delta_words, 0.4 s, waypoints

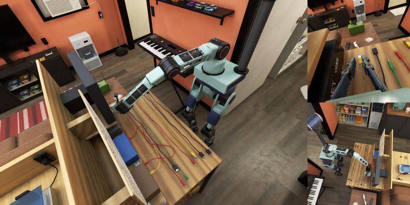R -388 835 735, -46 65 60, 79 -1 61, 23. Base. Camera 889, -8 74 66, 99 11 0

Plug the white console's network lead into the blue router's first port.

R left 2 down 30 away 6 tipaway 0 B500500500
